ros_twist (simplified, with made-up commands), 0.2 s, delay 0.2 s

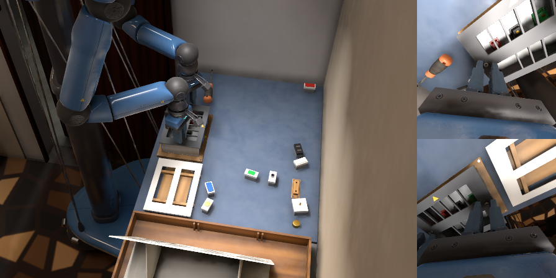R 237 -166 914, 0 0 -100, -57 -82 0, 18. L 279 1 914, 0 0 -100, -85 -52 0, 16. Base. Camera 237 -1322 2214, 6 66 -75, 100 -8 0

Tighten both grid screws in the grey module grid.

right_twist: {linear: {x: 0.001, y: 0.001, z: -0.020}, angular: {x: 0.02, y: 0.00, z: -0.02}}
right_gripper: {position: 0.018}
left_twist: {linear: {x: 0.004, y: 0.001, z: -0.021}, angular: {x: 0.00, y: 0.00, z: 0.00}}
left_gripper: {position: 0.016}
cmd_vel: {linear: {x: 0.000, y: 0.000}, angular: {z: 0.00}}
